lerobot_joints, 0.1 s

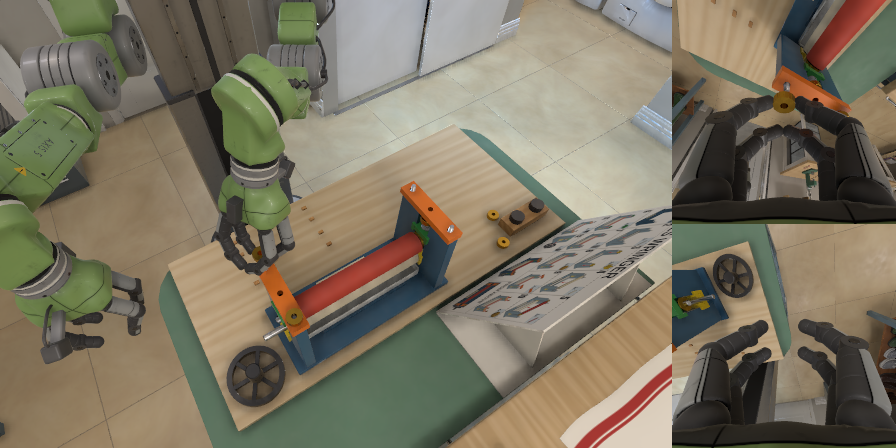R joints 20 0 97 13 124 143 -155, 516 -358 263, 0 1 -100, -20 -98 -1, 33, tips 18 -25 147, 18 24 146, -18 24 147, -18 -24 146. L joints -34 21 37 69 133 143 12, 528 -149 264, 16 -29 -94, 87 50 0, 20, tips 18 17 146, 18 -18 146, -18 -8 143, -18 7 143. Torso joints 829. Base. Camera 851 -181 800, -48 26 -83, 51 86 -3
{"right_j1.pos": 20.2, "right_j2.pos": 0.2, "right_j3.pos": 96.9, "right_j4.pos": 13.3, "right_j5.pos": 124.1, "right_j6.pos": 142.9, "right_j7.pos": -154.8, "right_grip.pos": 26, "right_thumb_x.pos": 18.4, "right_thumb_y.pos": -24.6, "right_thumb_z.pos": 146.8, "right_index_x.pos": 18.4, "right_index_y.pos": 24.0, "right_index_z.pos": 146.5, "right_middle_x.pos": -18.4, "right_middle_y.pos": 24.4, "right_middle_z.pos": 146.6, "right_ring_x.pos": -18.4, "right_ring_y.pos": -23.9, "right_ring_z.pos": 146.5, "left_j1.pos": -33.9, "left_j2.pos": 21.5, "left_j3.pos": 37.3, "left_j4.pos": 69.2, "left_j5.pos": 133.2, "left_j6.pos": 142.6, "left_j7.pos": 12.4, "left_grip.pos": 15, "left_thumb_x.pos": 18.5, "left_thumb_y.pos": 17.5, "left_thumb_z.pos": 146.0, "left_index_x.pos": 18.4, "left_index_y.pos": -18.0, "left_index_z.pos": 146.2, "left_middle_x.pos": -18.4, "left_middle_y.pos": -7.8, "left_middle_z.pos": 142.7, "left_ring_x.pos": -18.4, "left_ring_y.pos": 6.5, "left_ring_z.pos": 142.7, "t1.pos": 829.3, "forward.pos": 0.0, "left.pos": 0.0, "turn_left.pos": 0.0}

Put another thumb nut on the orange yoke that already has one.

{"right_j1.pos": 20.1, "right_j2.pos": 0.2, "right_j3.pos": 96.9, "right_j4.pos": 13.3, "right_j5.pos": 124.1, "right_j6.pos": 142.9, "right_j7.pos": -154.8, "right_grip.pos": 26, "right_thumb_x.pos": 18.4, "right_thumb_y.pos": -24.3, "right_thumb_z.pos": 147.0, "right_index_x.pos": 18.4, "right_index_y.pos": 24.3, "right_index_z.pos": 146.5, "right_middle_x.pos": -18.4, "right_middle_y.pos": 24.7, "right_middle_z.pos": 146.7, "right_ring_x.pos": -18.4, "right_ring_y.pos": -24.2, "right_ring_z.pos": 146.5, "left_j1.pos": -34.2, "left_j2.pos": 22.0, "left_j3.pos": 36.5, "left_j4.pos": 69.6, "left_j5.pos": 134.2, "left_j6.pos": 141.3, "left_j7.pos": 13.6, "left_grip.pos": 4, "left_thumb_x.pos": 18.5, "left_thumb_y.pos": 10.1, "left_thumb_z.pos": 143.4, "left_index_x.pos": 18.4, "left_index_y.pos": -7.2, "left_index_z.pos": 142.8, "left_middle_x.pos": -18.4, "left_middle_y.pos": -7.0, "left_middle_z.pos": 142.1, "left_ring_x.pos": -18.4, "left_ring_y.pos": 5.4, "left_ring_z.pos": 142.3, "t1.pos": 829.3, "forward.pos": 0.1, "left.pos": 0.1, "turn_left.pos": 0.0}
